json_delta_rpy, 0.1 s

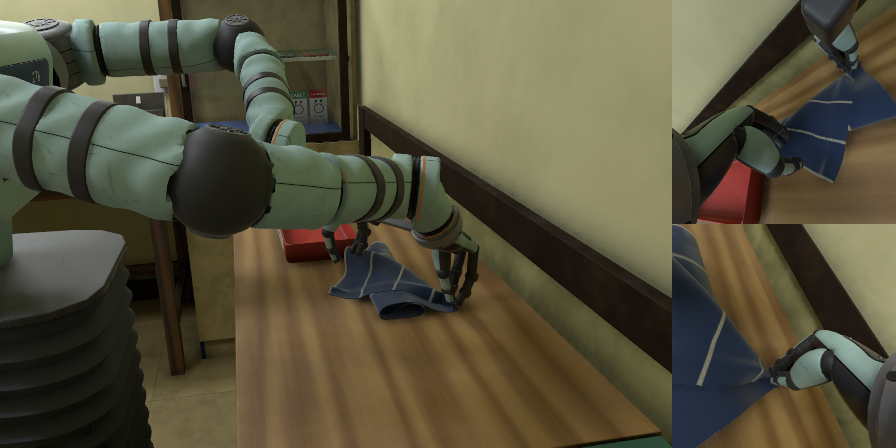R 656 -95 819, 0 0 -100, 87 50 0, 0, tips 12 32 105, 20 38 104, 4 40 106. L 522 10 855, 3 1 -100, -89 -46 -3, 26, tips 13 -20 104, 18 -59 106, 3 -58 105. Base. Camera 388 -828 1191, 13 94 -32, 99 -15 -3

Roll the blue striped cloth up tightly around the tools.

{"left": {"position": {"x": -3.4, "y": -8.1, "z": -6.4}, "rotation": {"roll": 0.0, "pitch": -0.3, "yaw": 3.4}, "grip": 0.32}}
